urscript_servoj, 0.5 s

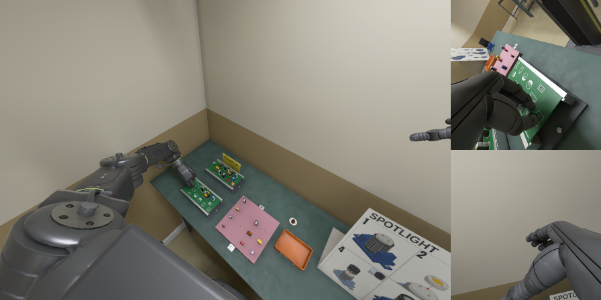R joints 142 62 -113 134 -111 68 -45, 480 -161 582, 46 57 -68, 77 -64 -1, 81, tips 13 -10 103, 18 89 104, 3 90 105, -11 90 102, -24 88 86. L joints 38 49 -60 38 117 -80 -146, 427 411 50, 16 -13 -98, 37 93 -6, 7, tips 13 -31 104, 19 -48 105, 6 -52 105, -8 -35 50, -18 -34 45. Torso joints 907. Base. Camera 123 40 758, 60 34 -73, 49 -87 0
servoj([2.4747, 1.0794, -1.9761, 2.3441, -1.9302, 1.1891, -0.7885]) # right
rq_move(0) # right
set_thumb([0.013, -0.010, 0.103]) # right
set_index([0.018, 0.089, 0.104]) # right
set_middle([0.003, 0.090, 0.105]) # right
set_ring([-0.011, 0.090, 0.102]) # right
set_little([-0.024, 0.088, 0.086]) # right
servoj([0.6654, 0.8467, -1.0498, 0.6657, 2.0432, -1.4017, -2.5486]) # left
rq_move(233) # left
set_thumb([0.013, -0.031, 0.104]) # left
set_index([0.019, -0.048, 0.105]) # left
set_middle([0.006, -0.052, 0.105]) # left
set_ring([-0.008, -0.035, 0.050]) # left
set_little([-0.018, -0.034, 0.045]) # left
set_torso([0.907])
set_base([0.000, 0.000, 0.0000])

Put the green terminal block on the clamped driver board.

servoj([2.4772, 1.0788, -1.9743, 2.3429, -1.9261, 1.1902, -0.7904]) # right
servoj([0.9865, 0.7110, -2.0642, 0.4043, 2.7724, -1.4342, -2.8345]) # left
rq_move(255) # left
set_thumb([0.012, -0.035, 0.103]) # left
set_index([0.019, -0.047, 0.105]) # left
set_middle([0.006, -0.049, 0.104]) # left
set_torso([0.906])
